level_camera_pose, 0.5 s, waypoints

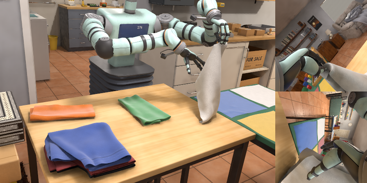R 291 342 1147, 36 71 -61, 85 2 53, 80, tips 12 -7 104, 18 86 105, 4 86 106. L 356 190 1078, 13 93 -35, -32 37 87, 1, tips 13 -34 103, 18 -47 105, 4 -48 105. Base. Camera 1311, 2 37 93, 100 -6 0
R573585537536571439585502553080t500500500i500500500m500500500 L589548519513593465468537587001t500500500i500500500m500500500 B500500500

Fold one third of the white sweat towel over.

R577589532536570439585502553081t500500501i500499500 L589548519513593465468537587000t501489496i499510496m500505498
